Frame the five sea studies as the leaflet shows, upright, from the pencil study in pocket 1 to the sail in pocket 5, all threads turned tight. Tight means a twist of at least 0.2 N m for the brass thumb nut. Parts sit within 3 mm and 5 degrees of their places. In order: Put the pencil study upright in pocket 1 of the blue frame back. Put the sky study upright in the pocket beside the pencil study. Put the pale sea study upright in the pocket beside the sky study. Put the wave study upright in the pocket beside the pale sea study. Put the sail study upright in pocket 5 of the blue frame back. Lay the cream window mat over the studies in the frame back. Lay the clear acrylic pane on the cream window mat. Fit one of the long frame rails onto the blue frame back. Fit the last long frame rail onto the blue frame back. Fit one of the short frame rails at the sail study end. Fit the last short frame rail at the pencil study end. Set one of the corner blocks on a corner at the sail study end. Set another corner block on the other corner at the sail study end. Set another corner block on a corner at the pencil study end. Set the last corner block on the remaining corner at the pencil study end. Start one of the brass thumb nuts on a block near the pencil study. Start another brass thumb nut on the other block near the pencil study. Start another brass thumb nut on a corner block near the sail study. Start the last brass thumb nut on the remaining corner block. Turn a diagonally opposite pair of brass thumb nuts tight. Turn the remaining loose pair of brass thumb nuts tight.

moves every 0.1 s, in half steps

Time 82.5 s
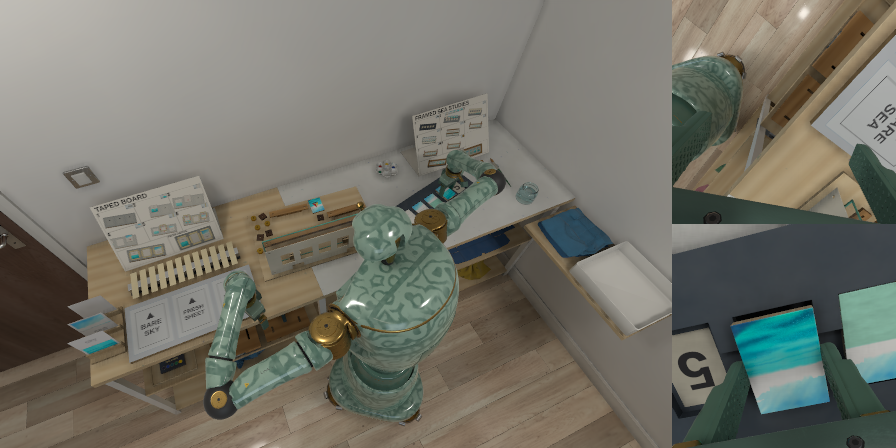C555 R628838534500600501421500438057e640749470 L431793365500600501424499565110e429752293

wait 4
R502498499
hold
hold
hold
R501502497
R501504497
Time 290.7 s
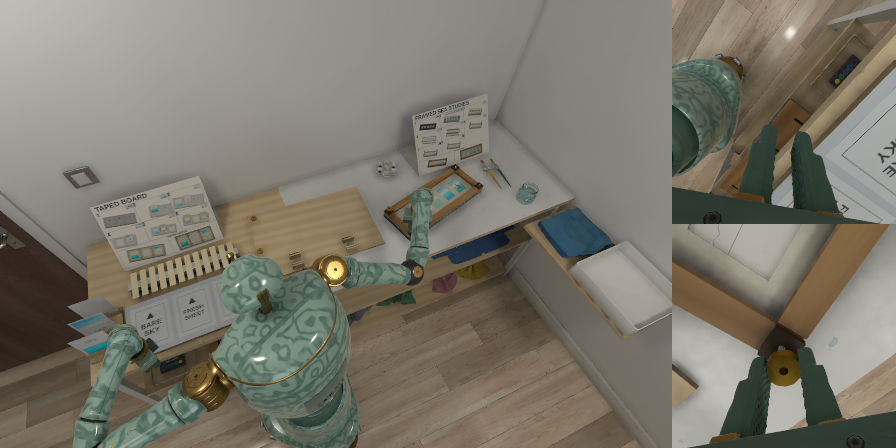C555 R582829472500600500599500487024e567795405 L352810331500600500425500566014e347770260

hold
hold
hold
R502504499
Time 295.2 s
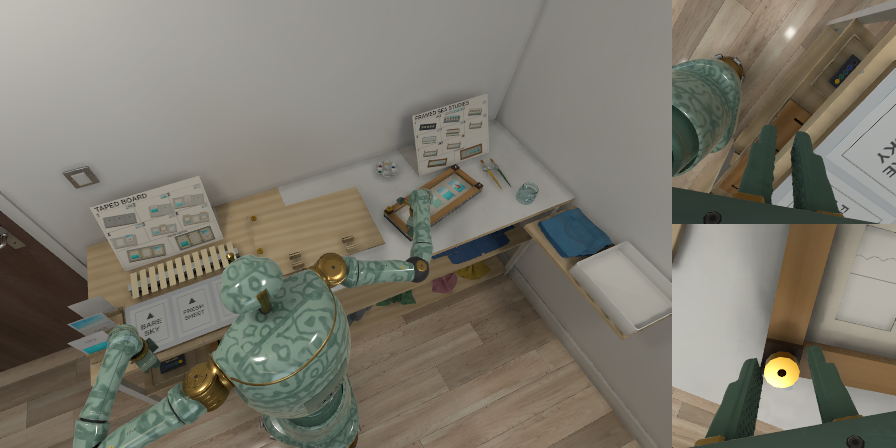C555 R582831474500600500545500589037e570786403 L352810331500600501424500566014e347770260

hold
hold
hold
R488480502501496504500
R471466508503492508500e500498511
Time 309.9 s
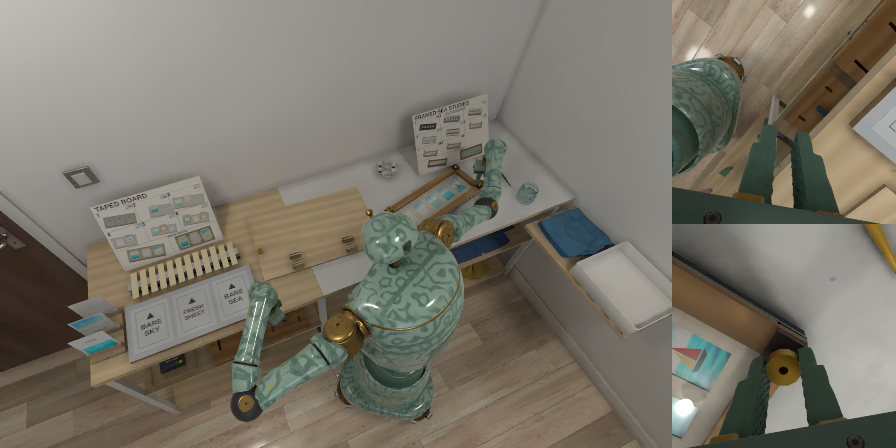C555 R669830540500600500599500487024e647790473 L445810366500600500424500565014e441770294

R502506499
R502510499
R502510499
hold
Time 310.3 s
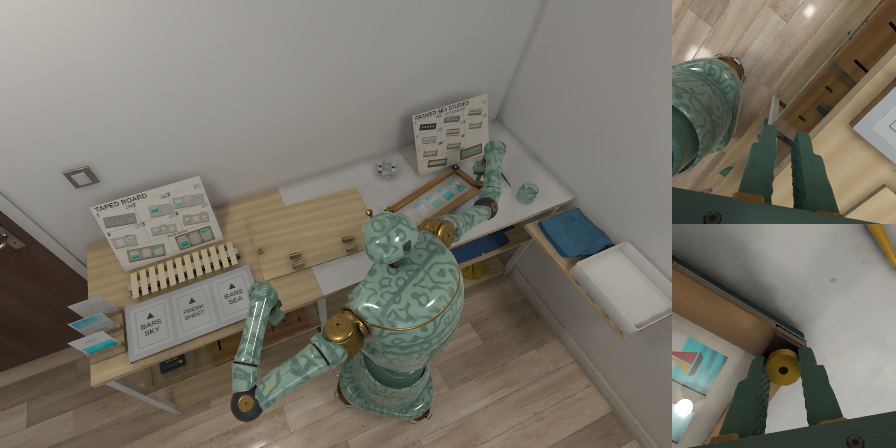C555 R669832540500600500599500487024e647790473 L445810366500600500424500565014e441770294

hold
hold
R500500500
R500502500
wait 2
R500502500500550500500
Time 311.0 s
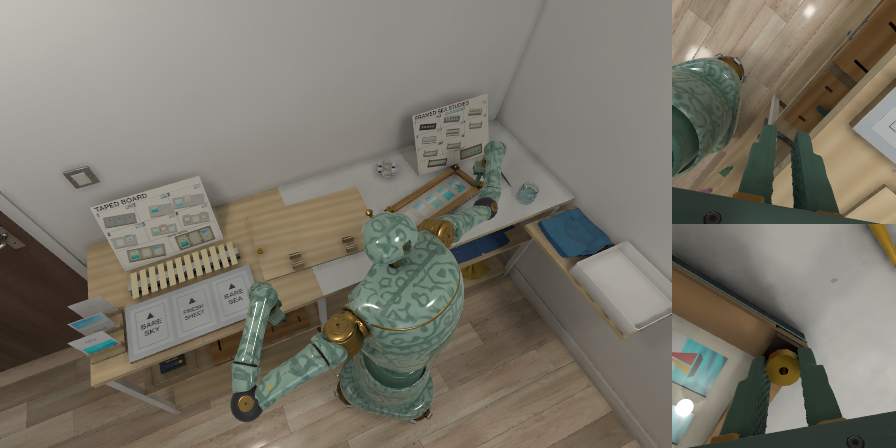C555 R669832540500600500599500487024e647791473 L445810366500600501424500565014e441770294

R499502498500598500500
R499502498500618500500
R499502498500618500500
R499502498499622498500
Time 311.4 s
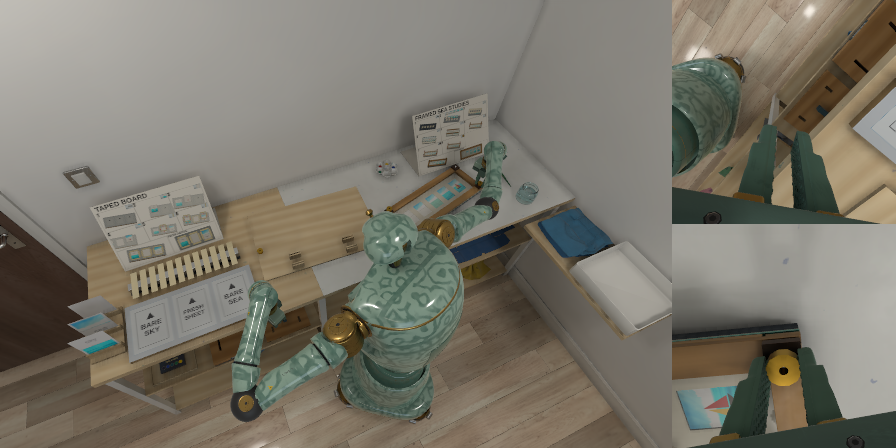C555 R669832540500600500562500422024e648789472 L445810366500600500424500565014e441770294

R499502498499622498500
R499502498500620500500
R499502498500620500500
R499502498500622500500
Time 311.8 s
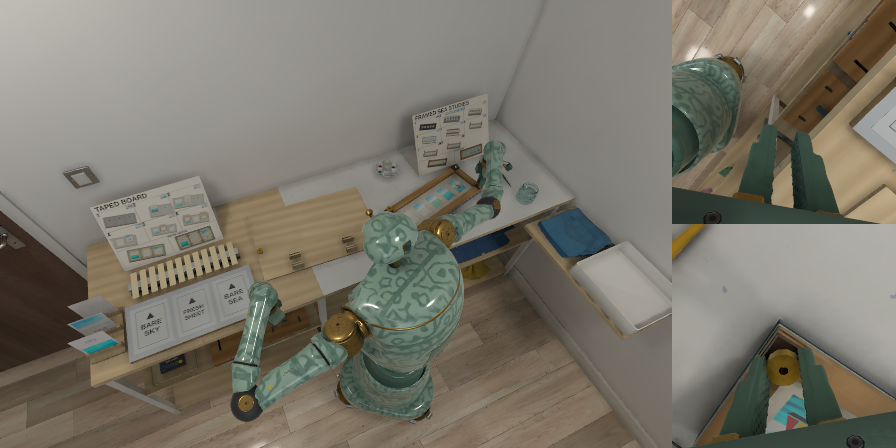C555 R669832540500600500491500400024e649788472 L445810366500600500424500565014e441770294

R499502498500622500500
R501502497500620500500
R501502497500622500500
R499502498500622500500e507484495
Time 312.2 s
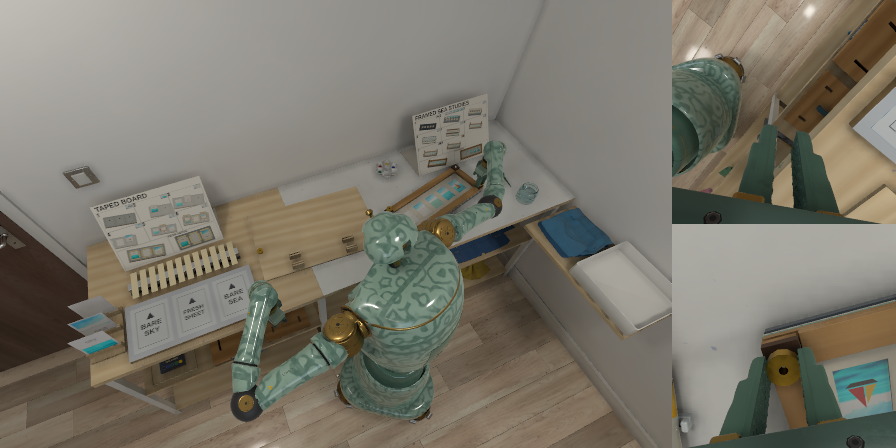C555 R669832540500600499412500453024e650785472 L445810366500600500424500565014e441770294

R499502496500620500500
R499502496500620500500
R499502496500622500500
R499502496502620499500
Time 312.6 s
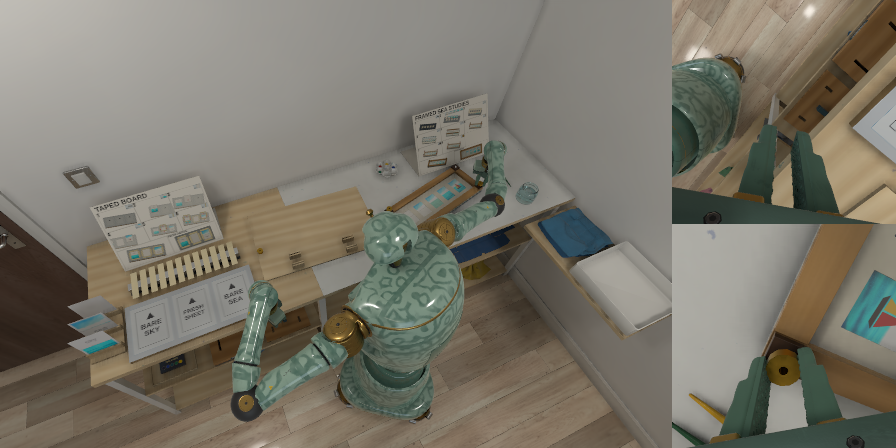C555 R669832540500600499403500526024e651782471 L445810366500600500424500565014e441770294

R499502496500622500500
R499502496500622500500
R497502497500622500500e502498499
R497502497500622500500
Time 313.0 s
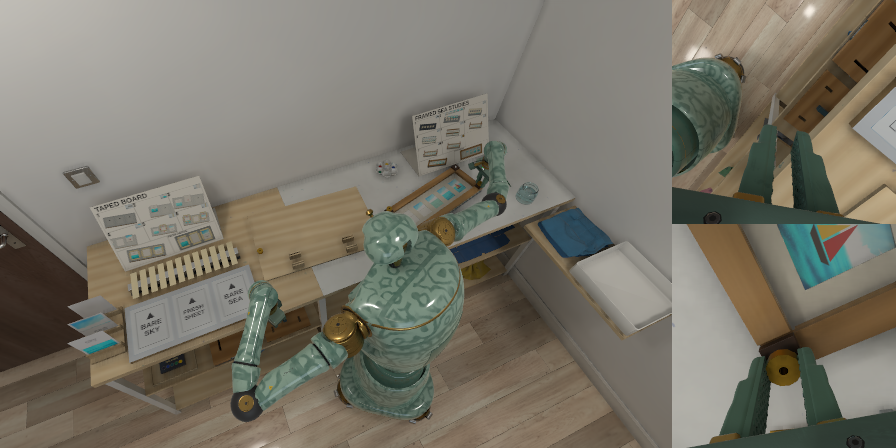C555 R670832540500600500458500591024e652781470 L445810366500600500424500565014e441770294

R497502497500622500500e499506503
R497502497500618500500
R497502497500612500500
R497502499500574500500
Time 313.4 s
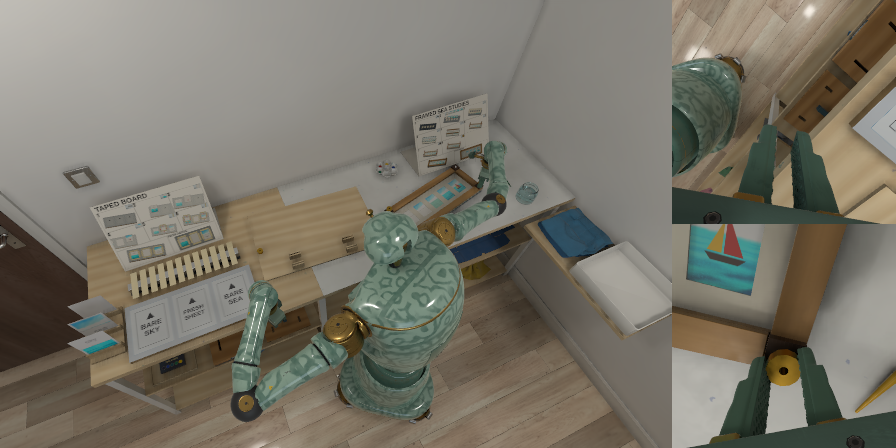C555 R670832540500600499551501586024e652781470 L445810366500600500424500565014e441770294

hold
hold
hold
R497498499
R497496499
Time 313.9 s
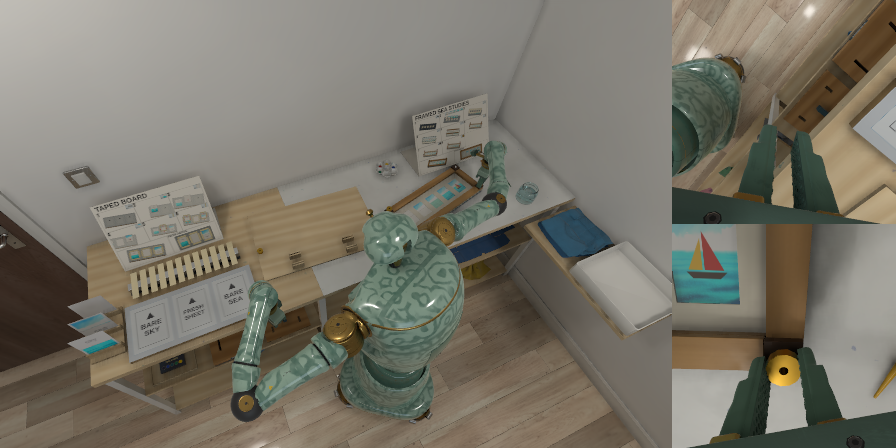C555 R670832540500600499561501579024e652780470 L445810366500600500424500565014e441770294

R497494499
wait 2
R497498499500500500513
hold
R497500499
